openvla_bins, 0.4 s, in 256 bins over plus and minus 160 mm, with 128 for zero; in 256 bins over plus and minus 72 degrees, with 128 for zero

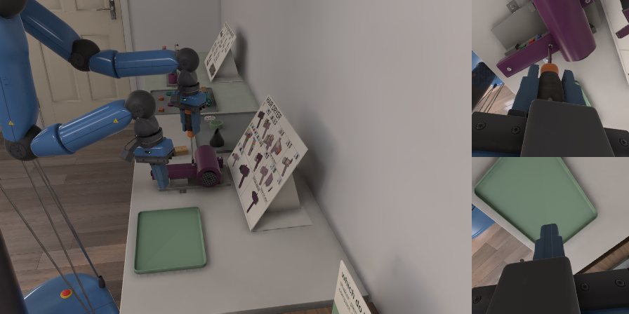R -194 68 1133, 17 86 47, 92 3 -38, 0. L -145 -94 1372, 1 87 49, 85 26 -46, 30. Base. Camera 802, 1 -87 -49

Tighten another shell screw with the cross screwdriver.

128 128 128 128 128 128 0 128 130 129 128 53 86 0 128 128 128
